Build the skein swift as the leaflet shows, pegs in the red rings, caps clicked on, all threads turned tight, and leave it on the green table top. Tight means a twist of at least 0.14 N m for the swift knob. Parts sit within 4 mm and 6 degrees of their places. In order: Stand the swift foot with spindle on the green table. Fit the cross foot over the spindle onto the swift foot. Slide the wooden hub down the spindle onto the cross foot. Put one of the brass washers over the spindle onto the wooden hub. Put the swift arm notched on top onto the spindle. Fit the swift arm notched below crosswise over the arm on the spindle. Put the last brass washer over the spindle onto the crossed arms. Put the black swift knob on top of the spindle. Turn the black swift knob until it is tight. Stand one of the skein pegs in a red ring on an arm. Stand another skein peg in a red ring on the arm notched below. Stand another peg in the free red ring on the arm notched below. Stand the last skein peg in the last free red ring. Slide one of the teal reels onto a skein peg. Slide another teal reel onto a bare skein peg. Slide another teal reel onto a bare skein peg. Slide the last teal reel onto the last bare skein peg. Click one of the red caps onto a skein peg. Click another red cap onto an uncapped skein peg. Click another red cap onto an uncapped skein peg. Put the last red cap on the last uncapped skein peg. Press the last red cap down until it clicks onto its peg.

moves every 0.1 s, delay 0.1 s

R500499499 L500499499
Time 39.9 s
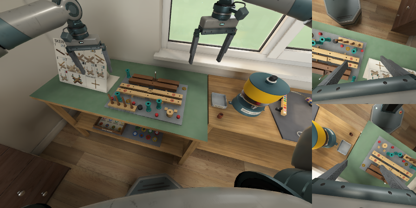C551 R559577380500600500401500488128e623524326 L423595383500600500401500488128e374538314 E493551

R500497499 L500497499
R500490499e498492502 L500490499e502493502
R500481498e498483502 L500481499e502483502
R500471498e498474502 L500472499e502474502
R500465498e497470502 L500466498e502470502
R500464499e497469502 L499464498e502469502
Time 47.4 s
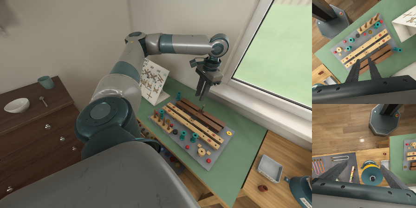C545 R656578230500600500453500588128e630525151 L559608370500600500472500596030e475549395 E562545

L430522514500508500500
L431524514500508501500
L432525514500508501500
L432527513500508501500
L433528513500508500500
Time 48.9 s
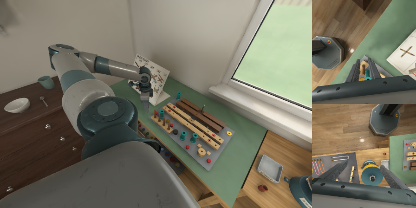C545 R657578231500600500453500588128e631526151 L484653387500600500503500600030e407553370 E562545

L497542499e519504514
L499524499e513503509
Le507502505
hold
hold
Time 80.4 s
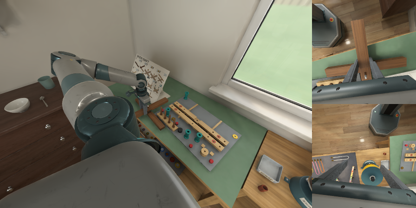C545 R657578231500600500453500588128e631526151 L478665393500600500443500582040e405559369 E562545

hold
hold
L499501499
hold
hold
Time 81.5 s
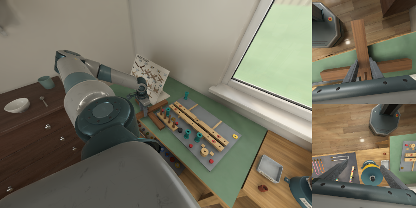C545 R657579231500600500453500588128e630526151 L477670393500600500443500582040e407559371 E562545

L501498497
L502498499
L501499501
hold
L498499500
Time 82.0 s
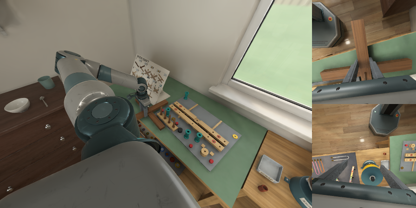C545 R657578231500600500453500588128e630526151 L478670393500600500443500582040e407560371 E562545

hold
L498498498
L500498497
L501499497
L502499498
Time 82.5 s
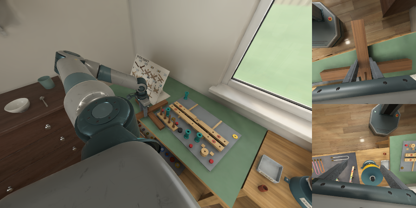C545 R657578231500600500453500588128e630526151 L477670393500600500443500582040e407560371 E562545

L501499499
L500499500
L499499500
hold
hold
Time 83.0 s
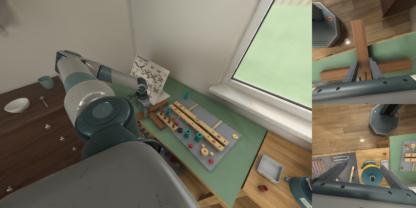C545 R657578231500600500453500588128e630526151 L478670393500600500443500582040e408560371 E562545

L499501499
L499503499
L499505499e507495506
L500505499e509495507
hold
L500501499500499500512
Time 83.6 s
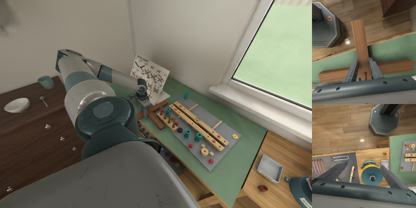C545 R657578231500600500453500588128e630526151 L477672393500600500443500582040e409559372 E562545

hold
hold
hold
hold
hold
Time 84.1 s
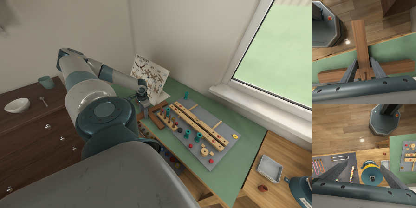C545 R657579231500600500453500588128e630526151 L477673393500600500442500582052e410558373 E562545

L500489499
L500477499
L500458499
L501443498
L506435493500501500500e483499485
L515435486e491502492
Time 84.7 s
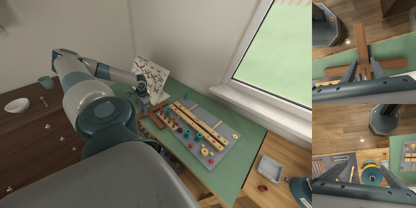C545 R657579231500600500453500588128e630526151 L478662393500600500442500581052e405557369 E562545

L528444476500502500500
L541456466500502500500
L551468459
L556478455500502500500
L558486453500503500500
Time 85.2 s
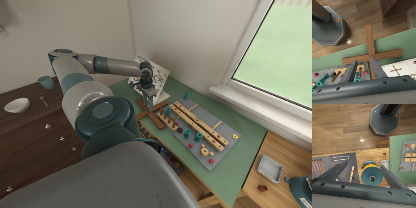C545 R657578231500600500453500588128e631526151 L489641384500600500444500583052e407557371 E562545

L558491451
L558495451499503500500
L558498451499503500500
L558502451499503500500e586498535
L559504451500503499500e592496530
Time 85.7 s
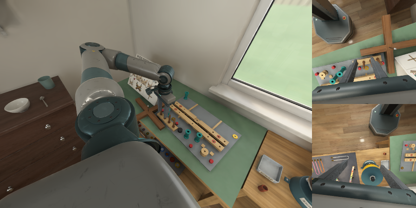C545 R657578231500600500453500588128e630526151 L513637365499600500447499585052e432556386 E562545

L559506451500503499500
L558507451
L558509452499503499500
L558511452
L557513452499503499500
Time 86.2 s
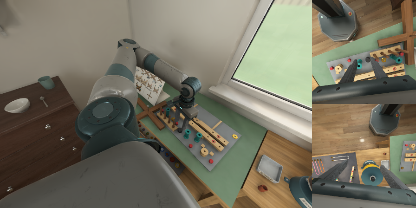C545 R657579231500600500453500588128e630526151 L536640346499600501450499586052e470556395 E562545

L557516452e593511487
L556519453500503500500
L554522455
L545526463500502499500
L533530472
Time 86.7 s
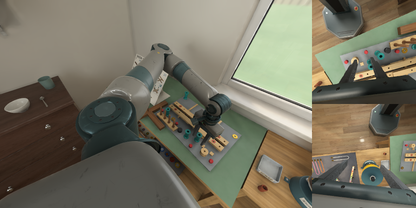C545 R657579231500600500453500588128e630525151 L559647327499600501453499588052e507560390 E562545

L518532484499501499500
L508530492
L502520498
L500511499
L499503500
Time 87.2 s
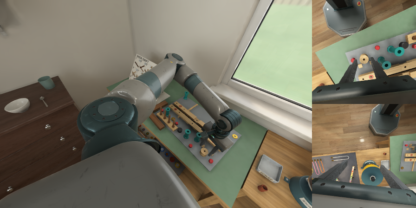C545 R656579230500600500453500588128e630525151 L568659320499600500454500589052e519569385 E562545

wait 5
L498500500
hold
hold
hold
L499506500e502501499
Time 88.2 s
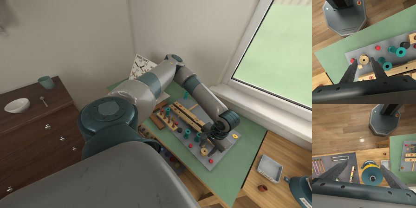C545 R656579231500600500453500588128e630525151 L568660320500600500454500589052e519570385 E562545

L500512500
L500520500
L500523500
L499522500
L499517500
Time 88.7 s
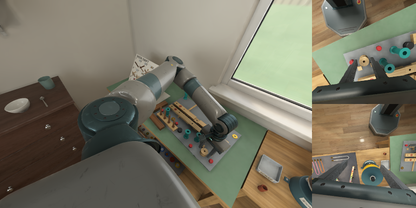C545 R656579231500600500453500588128e630526151 L568666320499600500454500589052e519572384 E562545

L499510499
hold
hold
L499500500501500499474
hold
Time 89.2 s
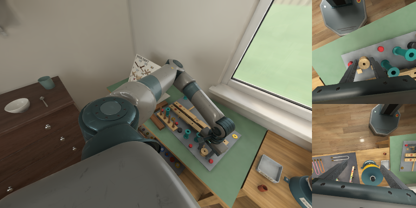C545 R656579231500600500453500588128e630526151 L568670320500600500454500589052e519575384 E562545

hold
L499499500500500500500
hold
hold
hold
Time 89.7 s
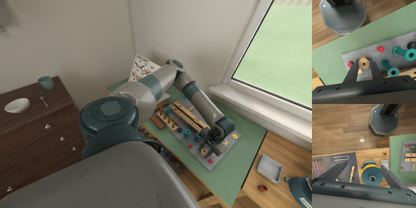C545 R656579231500600500453500588128e630526151 L568670320500600500454500589038e519575384 E562545

L499490500
L499479500
L498461501e498477505
L494448504e494466508
L485442513500502500500
L474444523500503501500
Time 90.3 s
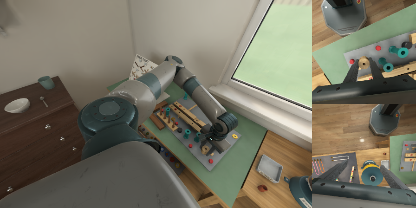C545 R656579231500600500453500588128e630525151 L568663320500600500454500589038e518569385 E562545

L462453534500504501500
L455462540500504501500
L450471544500504500500
L448477547500505500500
L447483548500505501500e415489509
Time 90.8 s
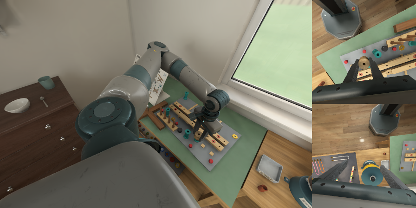C545 R656579231500600500453500588128e630526151 L554642333500600500459500591038e497557393 E562545

L447487549500505501500e414492503
L446490548500505501500e414495497
L446492549501505500500e413499491
L445495549501505500500
L445497549501505500500
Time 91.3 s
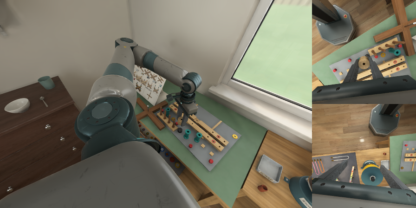C545 R657579231500600500453500588128e630526151 L533637353500600499465501594038e460554394 E562545

L446499549501505501500
L446501549501505501500
L446503549501505501500
L446506549500505500500
L446508548500505500500e448505469
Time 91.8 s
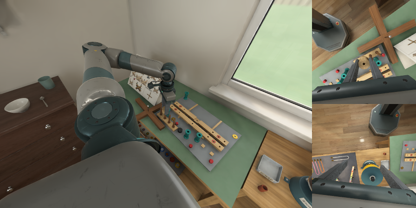C545 R657579231500600500453500588128e630526151 L512637373500600500472500596038e428556385 E562545

L447511548501505500500e455506471
L449515546501505500500e465506475
L452520543501505501500e471504479
L462522533
L474521522
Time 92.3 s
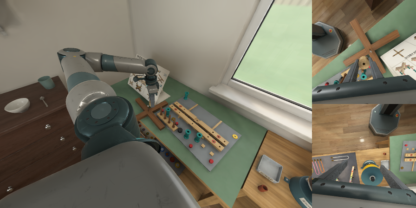C545 R657579231500600500453500588128e631526151 L491642393500600499479501598038e410558373 E562545

L487515511501501500500
hold
hold
hold
hold
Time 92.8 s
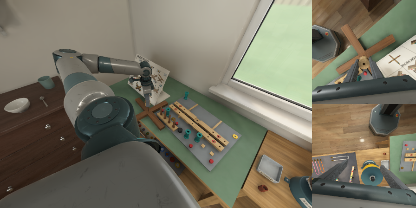C545 R657578231500600500453500588128e630526151 L485648399500600500481500598038e407558371 E562545

hold
hold
L500498498
L501498498
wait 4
L499500498
L500502498
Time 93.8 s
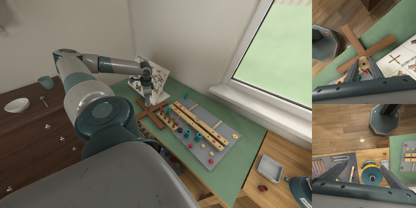C545 R657578231500600500453500588128e630526151 L485648399500600500481500598038e408558371 E562545

L500505498
L500506499
L500507499
L500506499
L500506499
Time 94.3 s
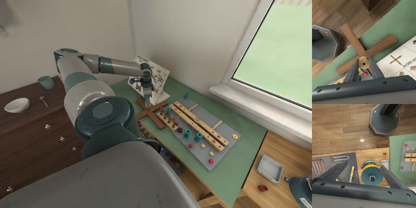C545 R657578231500600500453500588128e630526151 L485651398500600500480500598038e408558372 E562545

L500506499
L500506499
L500506499
L500504499
hold
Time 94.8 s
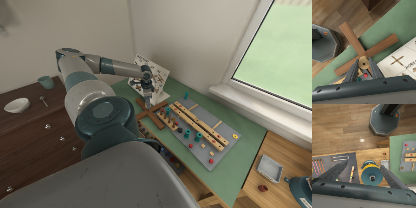C545 R657578231500600500453500588128e630526151 L485654399500600500480500598038e409557372 E562545

hold
hold
L499507499
L499515499
L499525499
L499529499
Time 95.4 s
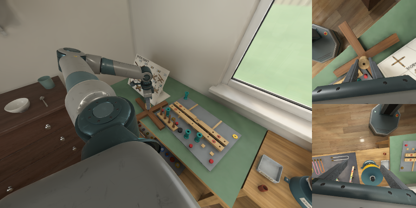C545 R657578231500600500453500588128e630526151 L485656399500600500481500598038e410557373 E562545

L500527499
L500521499
L500511499501500500500
L499505499501500500512
hold
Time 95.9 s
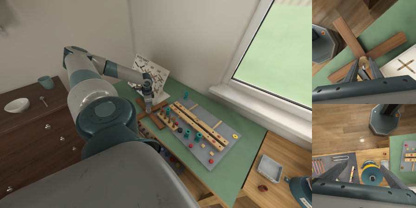C545 R657578231500600500453500588128e630526151 L485666398500600500480500598038e414557376 E562545

hold
hold
L500498499
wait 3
L500489499e497504497
L500478499
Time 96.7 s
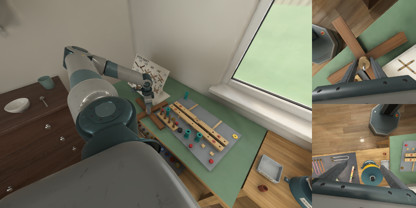C545 R657578231500600500453500588128e630526151 L485666398500600500481500598050e414557376 E562545

L500459499
L502445498
L512438494
L525440489500499500500
L542450483499498500500
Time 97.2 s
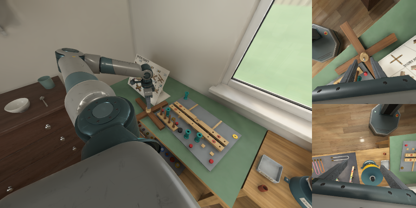C545 R657578231500600500453500588128e631526151 L487649398500600501480499598050e409557372 E562545

L555463479
L564477476499497501500
L567488475500497501490
L568500474500497500500
L566511474500497500500
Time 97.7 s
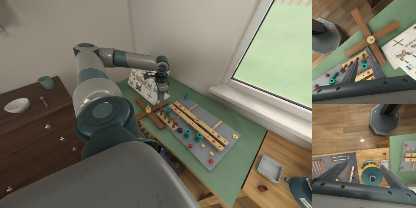C545 R657579231500600500453500588128e630526151 L510637390499600500477500597040e424556382 E562545

Re500500500 L560524476e568499526
L551534480500498499500e561502520
L533537487e545503513
L517533493
L506521497
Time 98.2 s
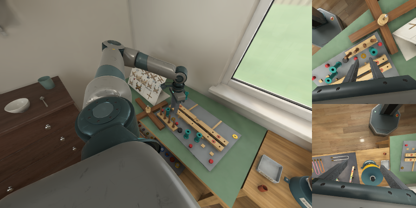C545 R657579231500600500453500588128e630526151 L531648382499600500474500597040e449556392 E562545

L500511498
hold
hold
L500499499
hold
L500502499
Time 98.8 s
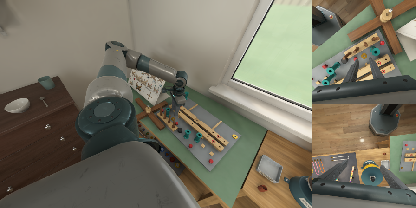C545 R657579231500600500453500588128e630526151 L532653382500600500474500597040e452557393 E562545

L500509499
L500521499
L499535500
L499541500
L499541499
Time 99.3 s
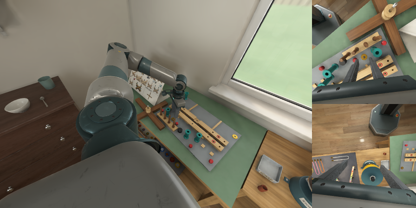C545 R657579231500600500453500588128e630526151 L532660382500600500474500597040e454559393 E562545

L500532499
L499523499
L499514499
L499507499
hold
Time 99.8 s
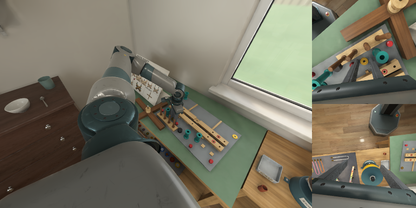C545 R657579231500600500453500588128e630526151 L532671382500600500474500597040e458563394 E562545

hold
L500501499500500500479
hold
hold
hold
hold
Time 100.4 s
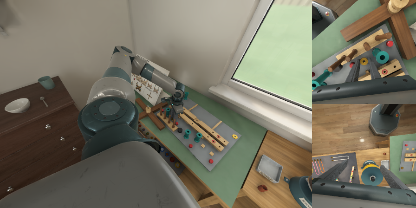C545 R657579231500600500453500588128e630526151 L532672382500600500474500597030e458563394 E562545

hold
L499492499
L499480499
L499460500e490487499
L499444500e485483498
L496434500e480482497
L489434502e475484495
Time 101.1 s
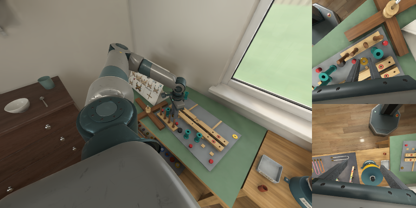C545 R657579231500600500453500588128e630526151 L532660382500600500474500597030e454560393 E562545

L474443508500501501500
L458455514500502501500
L443471519
L434484522500503500500
L430496523500503500500
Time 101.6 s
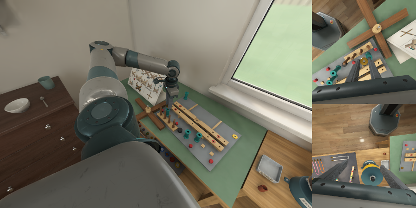C545 R657579231500600500453500588128e630525151 L518640387500600500476500597030e437556388 E562545

L430506523500503500500
L433514523500503501500e449506468
L438520521e457505471
L451523516501502501500e470505478
L466523511
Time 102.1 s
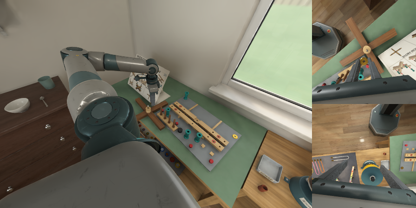C545 R657579231500600500453500588128e630525151 L492644396500600499480501598030e413557375 E562545

L482516506501501500500
hold
hold
hold
hold
L499500498
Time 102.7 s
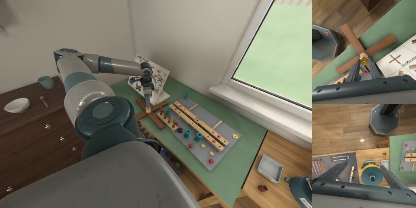C545 R657578231500600500453500588128e630525151 L485649399500600500481500598030e408558372 E562545

L499502498
L499504499
L500506499
L500506499
L500506499
L500506499
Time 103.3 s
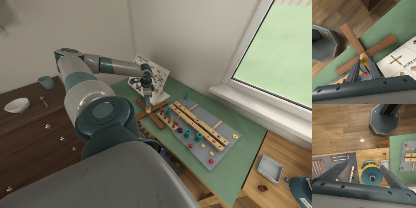C545 R657578231500600500453500588128e630525151 L485651399500600500481500598030e409557372 E562545

L500506499
L500506499
L500506498
L499504498
hold
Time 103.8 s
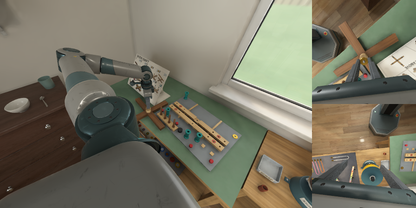C545 R657578231500600500453500588128e630525151 L485654399500600500481500598030e410557373 E562545

L499500499
hold
hold
hold
L500504499
L500510499
